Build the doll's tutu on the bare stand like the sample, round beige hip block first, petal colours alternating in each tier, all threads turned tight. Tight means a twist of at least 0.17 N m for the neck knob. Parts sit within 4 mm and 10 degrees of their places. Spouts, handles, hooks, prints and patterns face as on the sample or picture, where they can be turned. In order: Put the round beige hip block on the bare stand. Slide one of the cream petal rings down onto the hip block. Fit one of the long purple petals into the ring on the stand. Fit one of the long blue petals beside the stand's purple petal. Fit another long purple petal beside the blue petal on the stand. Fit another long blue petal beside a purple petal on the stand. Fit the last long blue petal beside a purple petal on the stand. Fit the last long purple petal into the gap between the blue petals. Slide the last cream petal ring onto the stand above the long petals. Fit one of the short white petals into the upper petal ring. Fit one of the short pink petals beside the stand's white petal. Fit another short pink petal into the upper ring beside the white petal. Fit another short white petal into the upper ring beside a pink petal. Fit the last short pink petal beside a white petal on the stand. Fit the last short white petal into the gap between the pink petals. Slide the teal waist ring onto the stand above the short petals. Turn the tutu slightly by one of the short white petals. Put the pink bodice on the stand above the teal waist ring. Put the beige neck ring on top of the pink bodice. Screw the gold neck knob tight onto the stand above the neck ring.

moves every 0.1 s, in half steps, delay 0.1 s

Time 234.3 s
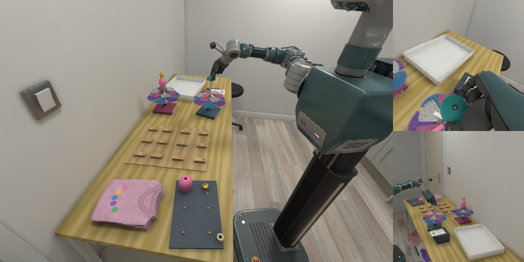C537 R527596512463593497499503600032t515514624i515578625m506545563r490543556l478541551e628561489

hold
R500502497t501519497i502483497
R500516497
R500534497
R500556497
R499572498498500501500
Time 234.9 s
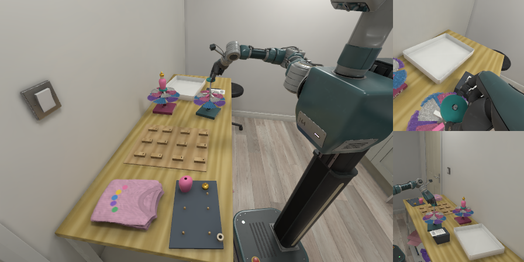C537 R527599512463593497499503600032t514514624i516578625m506545563r490543556l478541551e628561488

R499576498
R500570497e496504501
R500550497e496510501
R499528498e494502502
R500512497e491500501
